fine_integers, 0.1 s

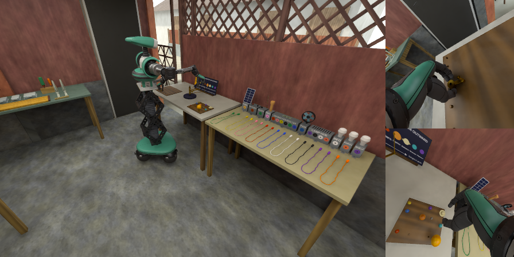R 500 -316 1071, 0 0 -100, 100 2 0, 20, tips 15 22 125, 15 72 125, 6 43 74, -10 40 66, -21 39 60. L 229 433 824, 0 6 -100, 44 -89 -6, 28, tips 15 -26 124, 24 -69 125, 6 -68 125, -10 -40 66, -21 -39 59. Base. Camera -320 -1976 1659, 34 78 -53, 92 -40 -1
49978,-31644,107139,-21978,-22438,60,2002,1484,2249,12451,1516,7177,12522,638,4325,7414,-979,4039,6580,-2150,3915,5975,22915,43285,82356,-30002,-7025,-221,2770,1491,-2570,12384,2359,-6879,12523,594,-6800,12545,-1017,-4020,6573,-2119,-3908,5947,0,0,0

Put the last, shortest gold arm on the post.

50007,-31585,107136,-21979,-22438,73,2011,1500,2299,12454,1511,7220,12554,633,4334,7463,-985,4056,6546,-2096,3918,5921,22905,43321,82235,-30011,-7016,-204,2304,1495,-2924,12483,2359,-6379,12523,596,-6201,12546,-1021,-4021,6579,-2160,-3938,5935,5,8,0
